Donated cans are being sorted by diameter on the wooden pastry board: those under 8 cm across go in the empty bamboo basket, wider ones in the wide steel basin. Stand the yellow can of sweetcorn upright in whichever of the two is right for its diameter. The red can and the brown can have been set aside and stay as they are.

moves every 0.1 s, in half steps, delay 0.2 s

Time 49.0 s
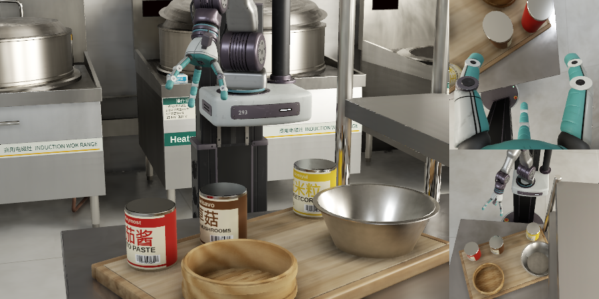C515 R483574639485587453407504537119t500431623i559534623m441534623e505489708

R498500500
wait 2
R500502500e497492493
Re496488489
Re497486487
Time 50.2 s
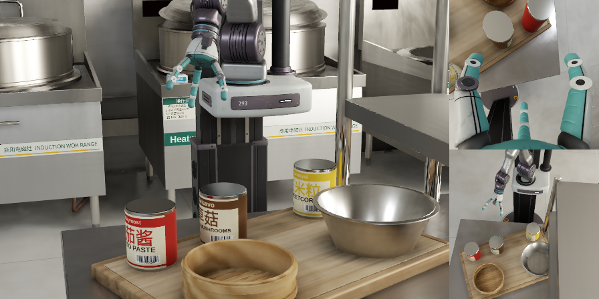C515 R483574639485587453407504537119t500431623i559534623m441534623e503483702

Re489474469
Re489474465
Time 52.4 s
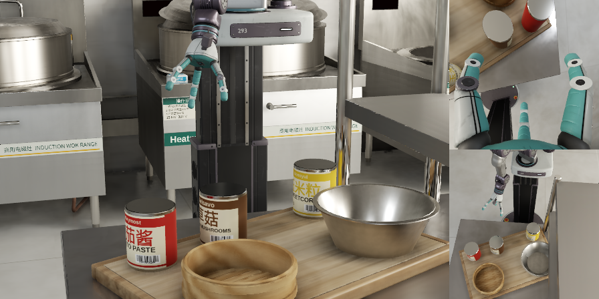C515 R483574639485587453407504537119t500431623i559534623m441534623e490468665

Re499498496
hold
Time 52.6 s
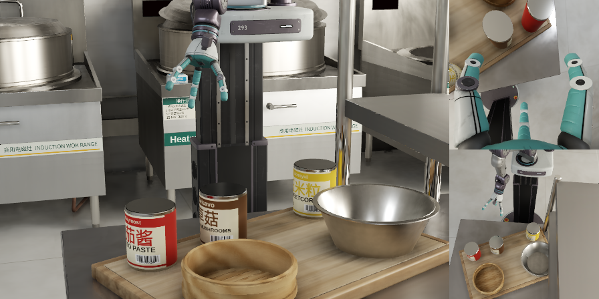C515 R483574639485587453407504537119t500431623i559534623m441534623e490468665

hold
hold
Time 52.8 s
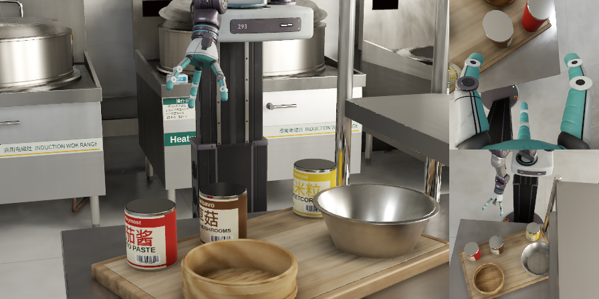C515 R483574639485587453407504537119t500431623i559534623m441534623e490468664

R534526505495496497500
R567554511491492494500
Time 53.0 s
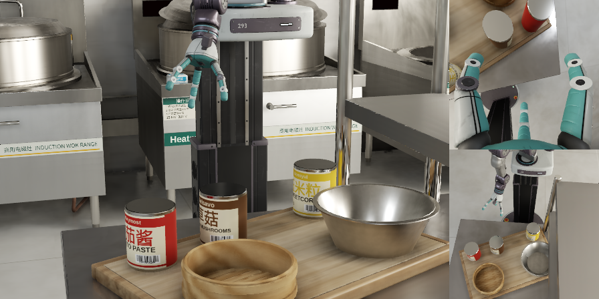C515 R483574639485587453407504537119t500431623i559534623m441534623e490468665

R579564514489490493500
R581564514489488493500
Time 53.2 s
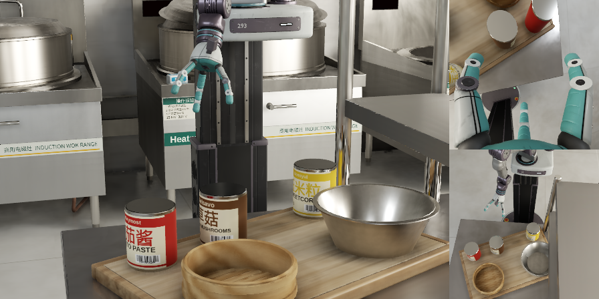C515 R492582641489585449406508533119t500431623i559534623m441534623e493475659

R581564514490488492500
R582562516490488490500
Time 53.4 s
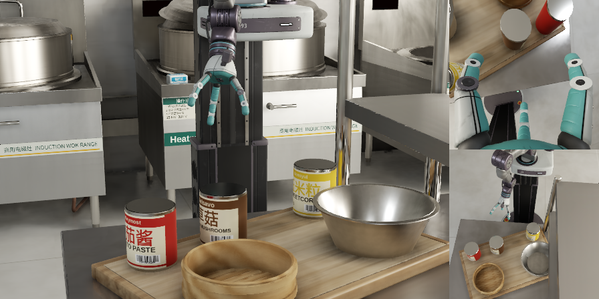C515 R500589642493583445405511529119t500431623i559534623m441534623e499486654

R582560520490486490500
R582558527490484490500
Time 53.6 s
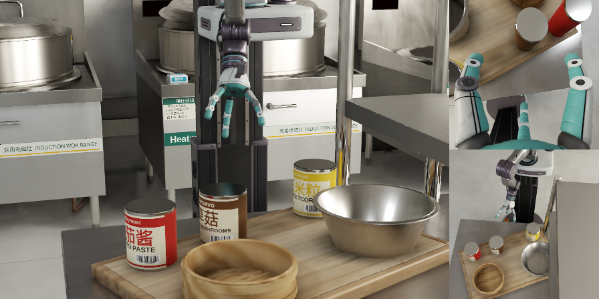C515 R507594643498582443404515525119t500431623i559534623m441534623e506496651

R582552535490484488500
R580546545489482485500
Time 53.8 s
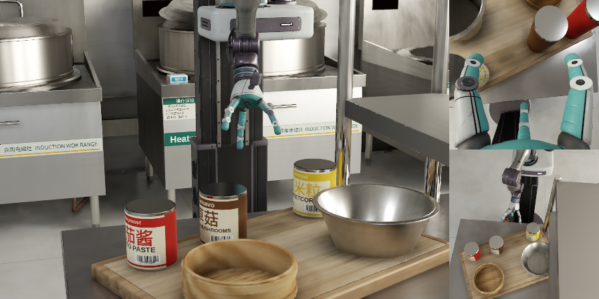C515 R518602646506579439404520517119t500431623i559534623m441534623e514507651

R578534556489480485500
R571522565491480484500
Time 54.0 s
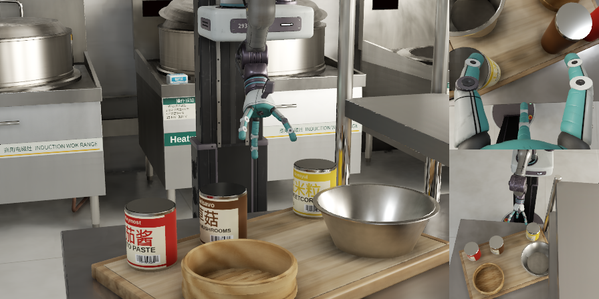C515 R525606650512577437404525512119t500431623i559534623m441534623e523517652

R556512560493482486500
R539506546494486488500
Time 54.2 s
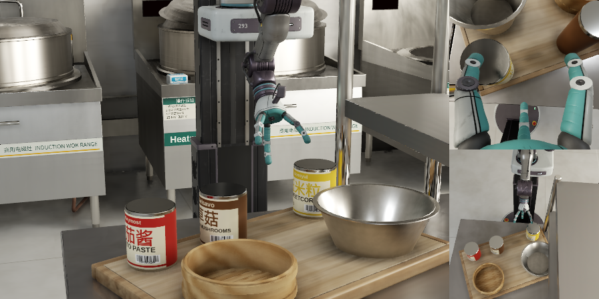C515 R533609657521574436405530504119t500431623i559534623m441534623e532525656

R521502525497492493500
hold
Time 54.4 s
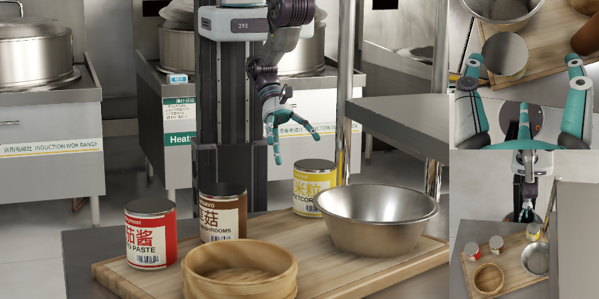C515 R538609662528571436406534498119t500431623i559534623m441534623e537530660

hold
hold
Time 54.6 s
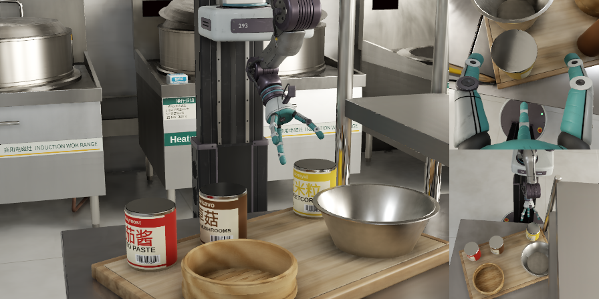C515 R539609663529571436407535496119t500431623i559534623m441534623e538531661

R498500500
hold
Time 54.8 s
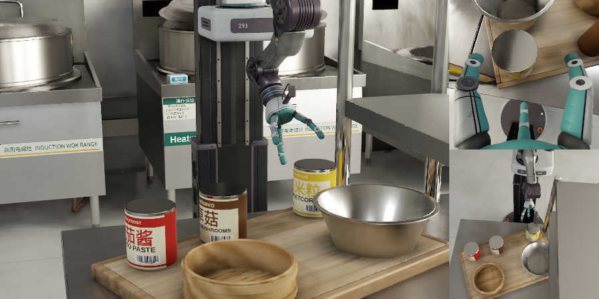C515 R539609663529571436407535496119t500431623i559534623m441534623e538531661

hold
R496500499
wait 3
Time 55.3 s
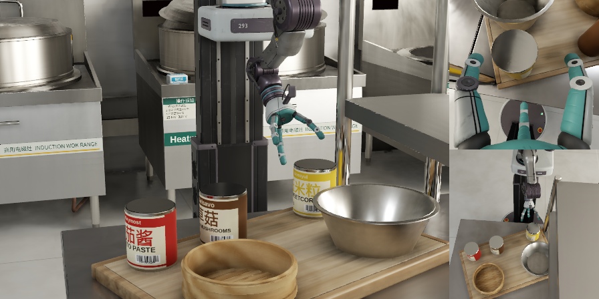C515 R539610663529571436406535496119t500431623i559534623m441534623e538531661

Rt500494497i505503497m501499500
hold
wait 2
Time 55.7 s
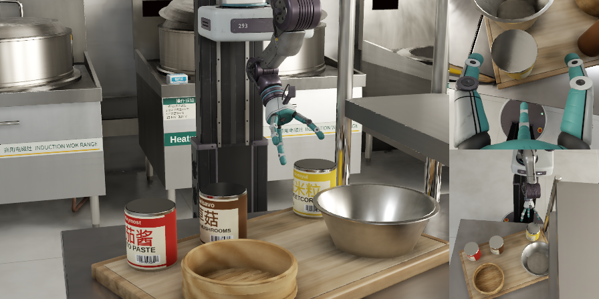C515 R539610663529571436406535496119t500428622i561535622m441534623e538531661

hold
hold
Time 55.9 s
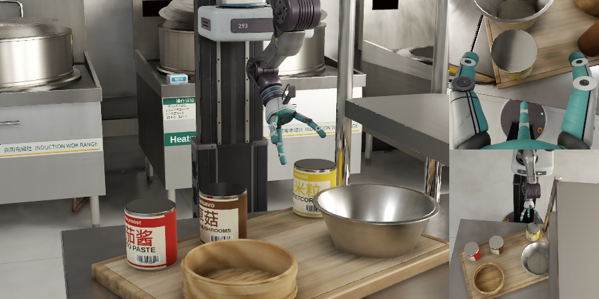C515 R539610663529571436406535496119t500425620i564537620m442533623e538531661

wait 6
R496498501
hold
hold
hold
R508514490500496500500
R521532478500494500500
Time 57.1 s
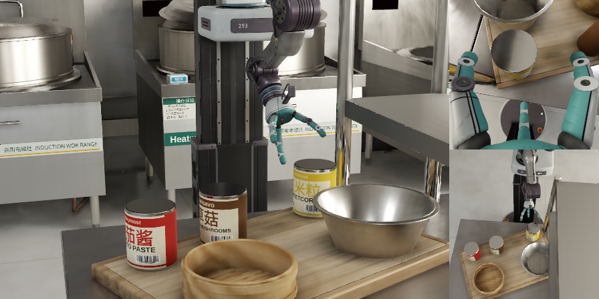C515 R538609663529571436406535497119t500425620i564537620m442533623e538531661

R529546472500494500500
R530556468500494500500
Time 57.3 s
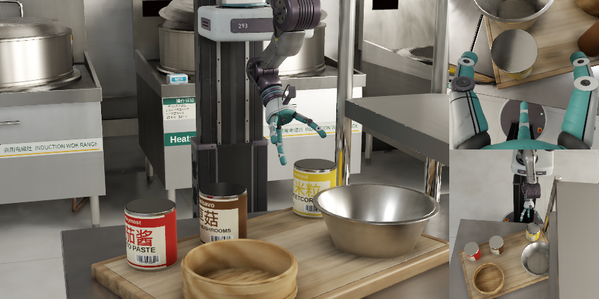C515 R540612661530571436406535495119t500425620i564537620m442533623e539531661

R525556473500496500500
R517548479
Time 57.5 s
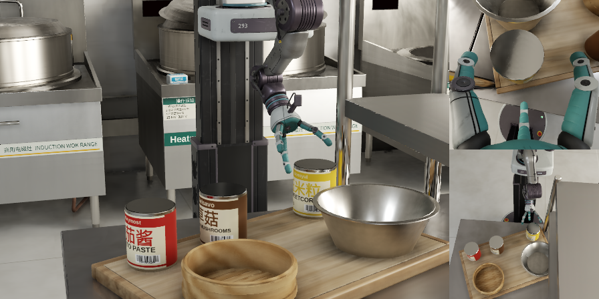C515 R545619657532571437407535492119t500425620i564537620m442533623e540533663

R509536486502498500500
R504524493
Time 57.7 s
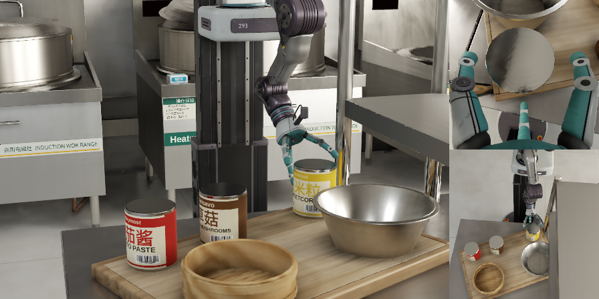C515 R546624655532571437407535491119t500425620i564537620m442533623e541536664

R498512498500500500500
hold
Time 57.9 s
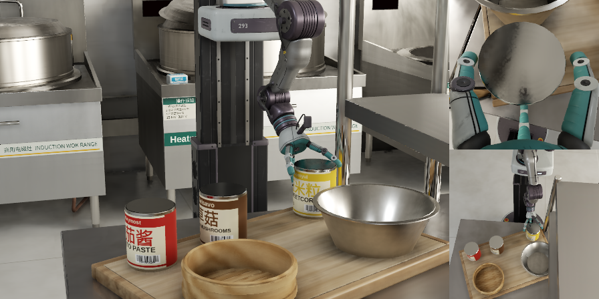C515 R548627653532571438407535491119t500425620i564537620m442533623e541537665

hold
R498498500
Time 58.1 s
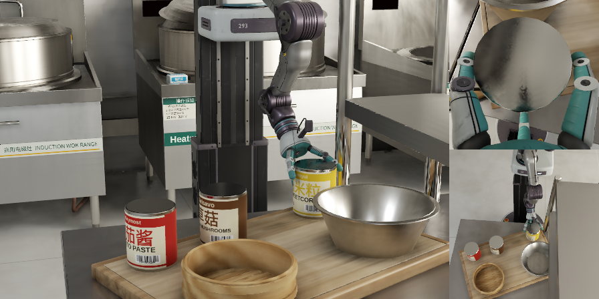C515 R548628653532571438407535491119t500425620i564537620m442533623e540538665

Rt500506503i495497503m503498500
Rt500507503i491495504m504498500
Rt500520507i482490506m504498500
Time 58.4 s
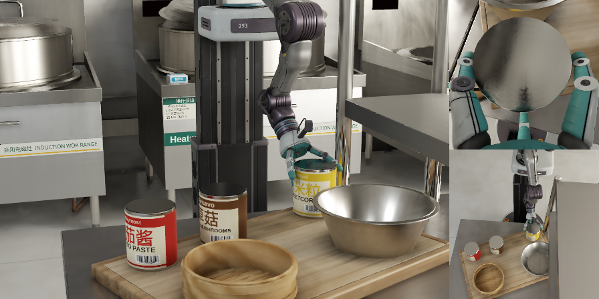C515 R548628653532571438407535491119t500427621i563537621m443533623e540538665

Rt500498499i482490505m505497500
Rt500498500i482490504m505497500
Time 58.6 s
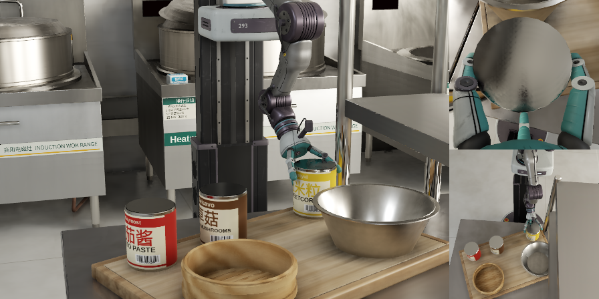C515 R548628653532571438407535491116t500433624i556532624m446531624e541537665

Rt500501499i482490503m505497500
Rt500518505i482490502
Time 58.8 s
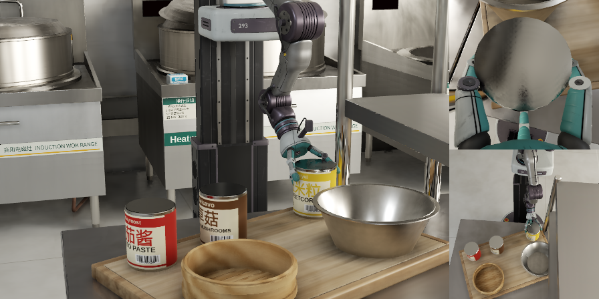C515 R548628653532571438407535491111t500429622i550529626m450529624e540538665

Rt500526507i482490502
Rt500526506i482490501
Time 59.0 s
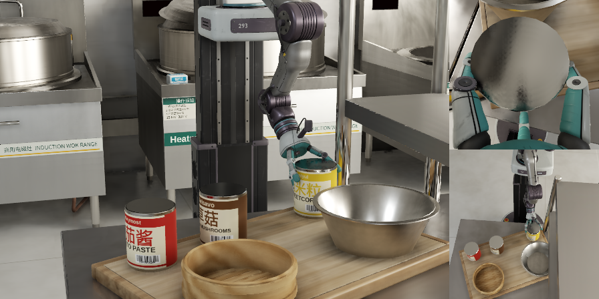C515 R547628653532571437407534491107t500432623i549528626m452528624e540538665

Rt500526506i481489502
Rt500526505
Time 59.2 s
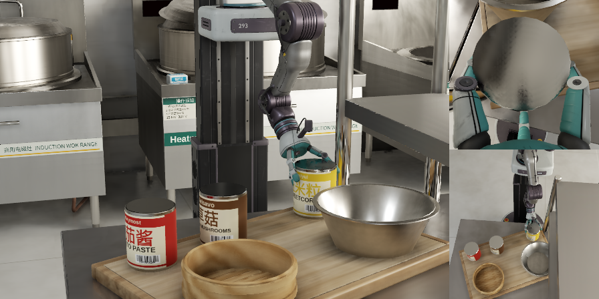C515 R548628653532571437407535491106t500435624i551529625m452528624e540538665

Rt500527504
Rt500527504
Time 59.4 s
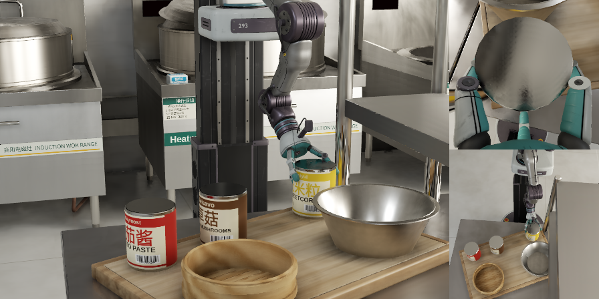C515 R548628653533571438407535491106t500438625i553531625m452528624e541537665

hold
R492498498
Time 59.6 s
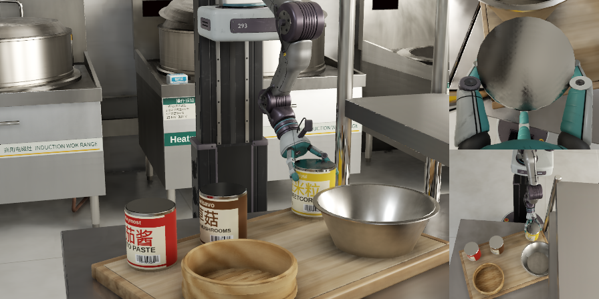C515 R548628653533571438407536492106t500440626i555532624m452528624e541537665

R489492495499500504500
R480480489499504504500
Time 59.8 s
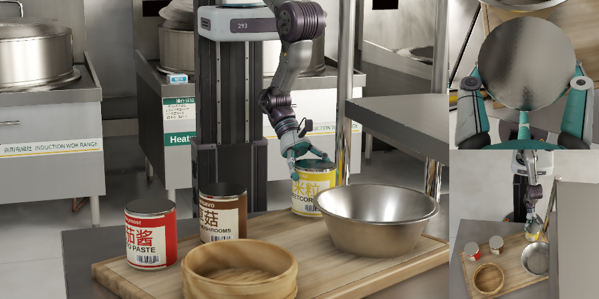C515 R548628653533571438407536492106t500441626i555532624m452528624e541537665

R471464485498508502500
R469442485498510502500
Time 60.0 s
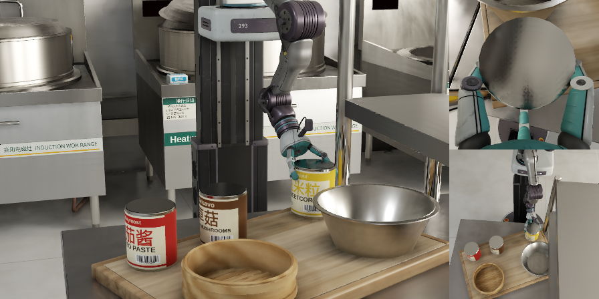C515 R547626653531572438406535493105t500443627i556532624m452528623e540536664

R474418488498508500500
R487408487
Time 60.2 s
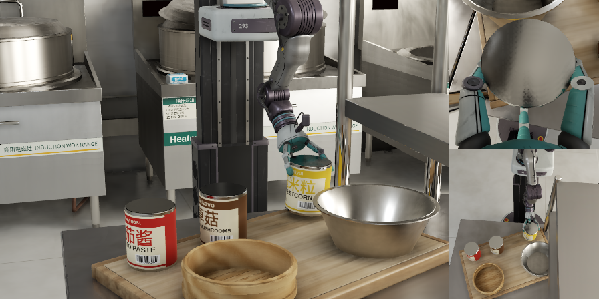C515 R544621651529572437406534496105t500443627i556532623m452528623e538531661

R502412482
R512426476
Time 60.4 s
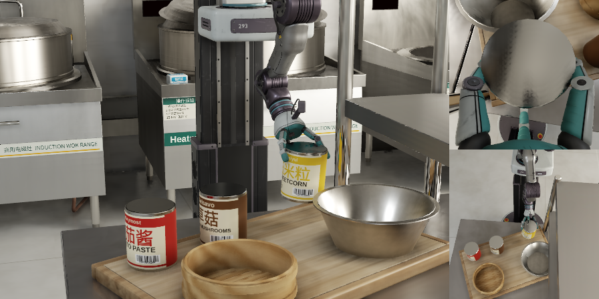C515 R543611650528572436406534498105t500443627i556532623m452528623e538523658

R512442476498498500500
R505464485
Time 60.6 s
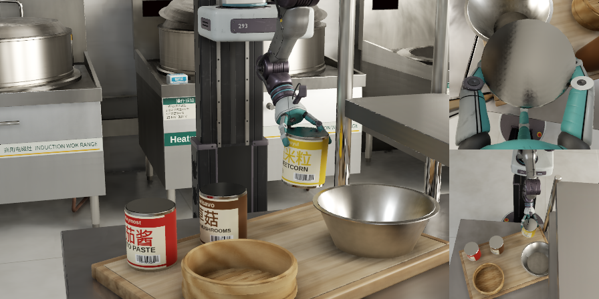C515 R545602646528572436406534498105t500443627i556532623m452528623e539514657

hold
R496496501
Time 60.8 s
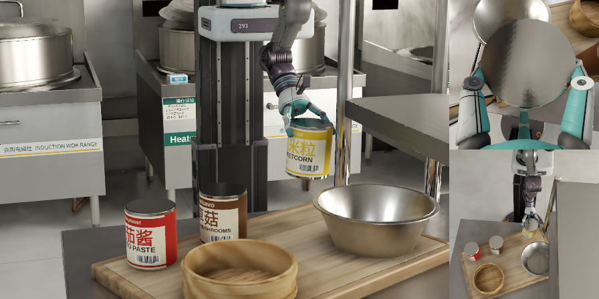C515 R545599645528572436406534497105t500443627i556532623m452528623e539509656

hold
R498496500
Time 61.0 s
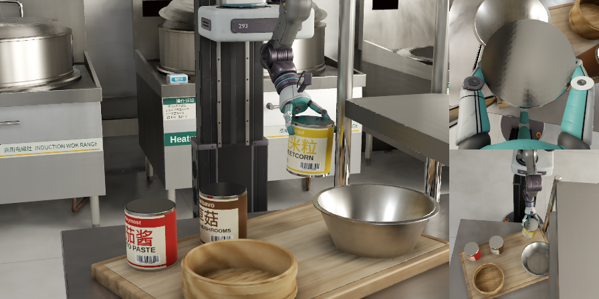C515 R545599645528572436406534497105t500443627i556532623m452528623e539509656

R506496481
R518494457498502498500
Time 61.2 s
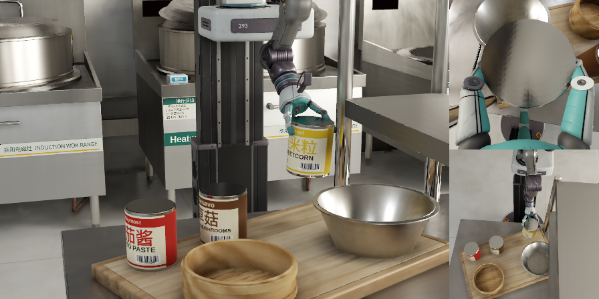C515 R546600644528572436406534497105t500443627i556532623m452528623e539509656

R529492433499502496500
R539492417501502496500
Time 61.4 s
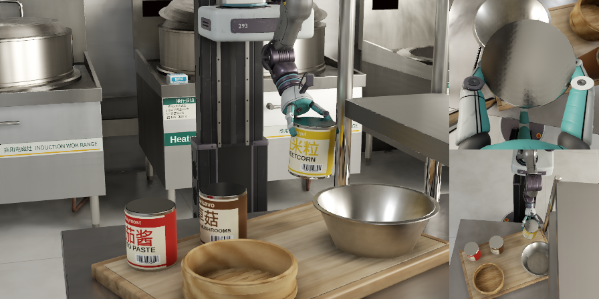C515 R548600640528572436406535498105t500443627i556532623m452528623e539506656

R543498409499502496500
R544506412499502494500
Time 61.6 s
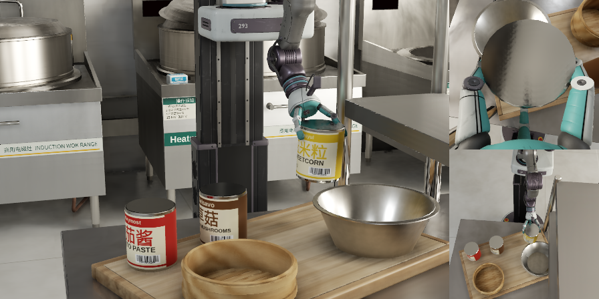C515 R554600628529572437407536499105t500443627i556532623m452528623e540503657

R543520417499504494500
R541536425499502494500
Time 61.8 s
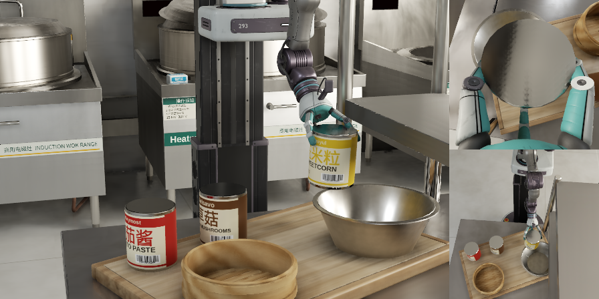C515 R558601621529572437407538500105t500443627i556533623m452528623e540503657

R540558441
R536572457498498498500
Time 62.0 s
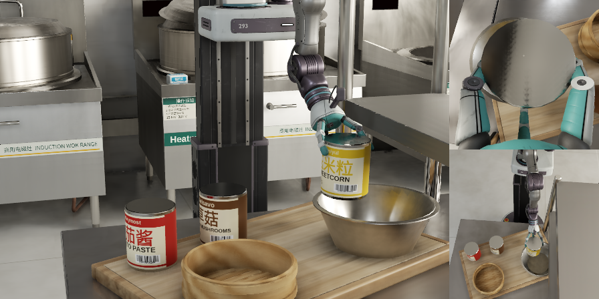C515 R565607610530571437408540501105t500443627i556533623m452528623e541509657

R528570474
R520558486496496499500
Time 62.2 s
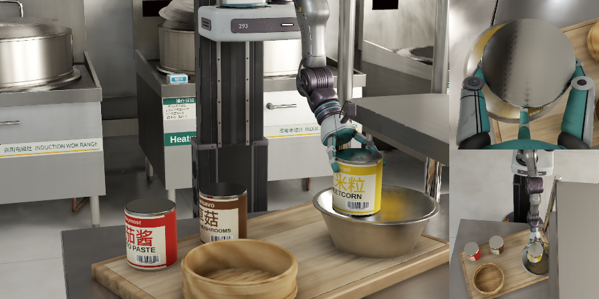C515 R568614606531572437408540501105t500444627i556533623m452528623e541519659

R510542494
R505530497
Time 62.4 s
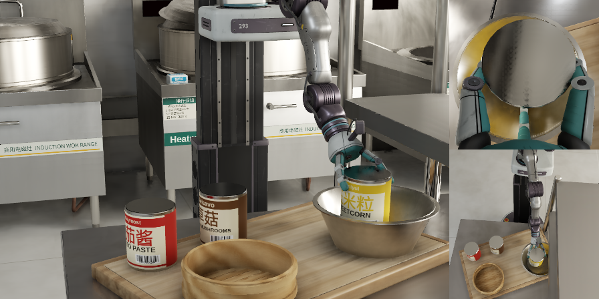C515 R571621604531571437408540499105t500444627i556533623m452528623e541528661

R502520498
R500512500
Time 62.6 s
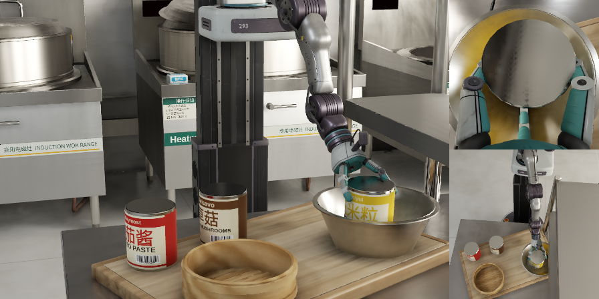C515 R572626603532571437408540499105t500444627i556533623m452528623e541534663

hold
hold
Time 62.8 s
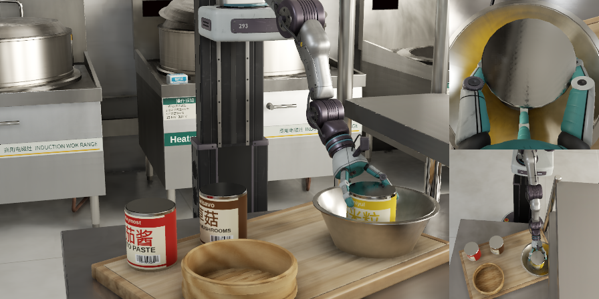C515 R572626603532571437408540498105t500444627i557533623m452528624e540536664

hold
Rt500501501i499499502m494503500
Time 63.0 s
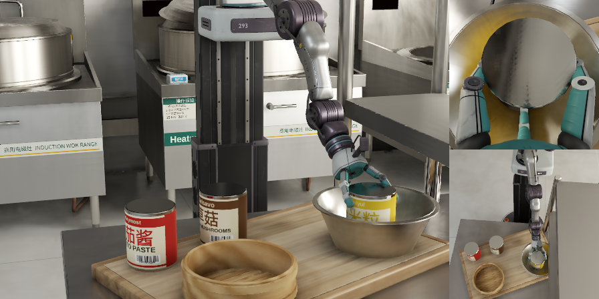C515 R572626603532570437408540498105t500444627i557533623m452528624e540537664

Rt500487497i512507495m495503501
Rt500486496i516509491
Rt500486494i516509489m495503500
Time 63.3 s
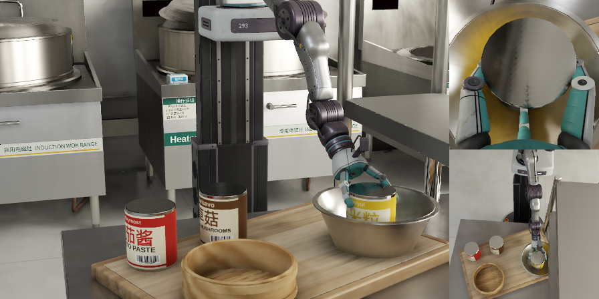C515 R572626603532570437408540498111t500441627i559534623m449529624e540537664

R500502500t500489494i509505494m495503499
Rt500497498i499499501
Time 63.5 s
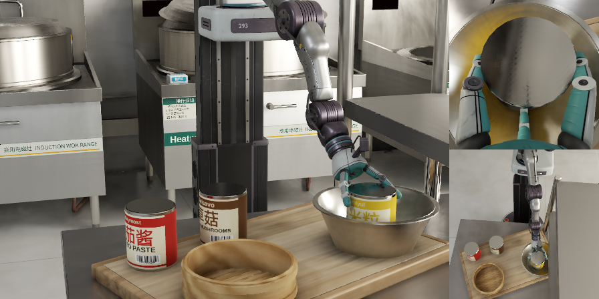C515 R572627603532570437408540498119t500429623i571541616m446531624e540537664

Ri494497505
R497500503500500500500t500501500i494496504
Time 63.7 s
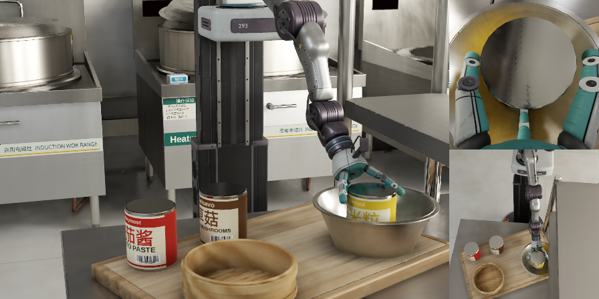C515 R572627603532570437408540498119t500424620i575543614m443533624e540537664

hold
Ri498499501
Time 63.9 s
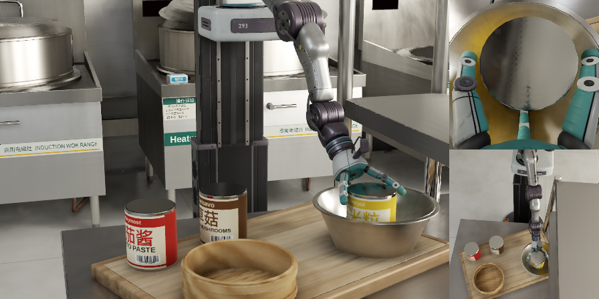C515 R573627603532571437408540498119t500425621i571541617m442533623e540537664

hold
hold
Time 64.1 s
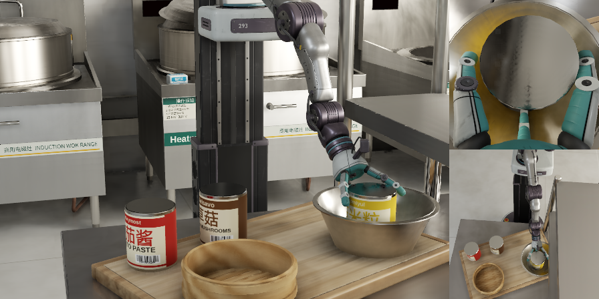C515 R573627603532571437408540498119t500425620i568539618m442533623e540538664

R493476503
R487452505500502500500
R470432506500504500500
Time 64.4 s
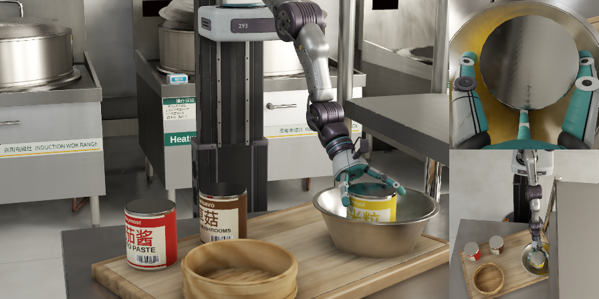C515 R572625603532570437408540498119t500425620i568539618m442533623e540535663

R454420506500508500500
R439418505500512500500
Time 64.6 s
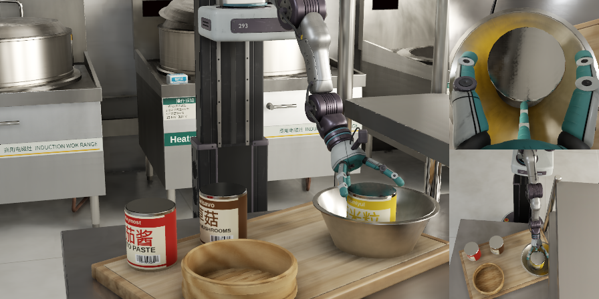C515 R569616604531570436408540500119t500425620i568539618m442533623e541526660

R431420505502514500500
R429420513502512500500
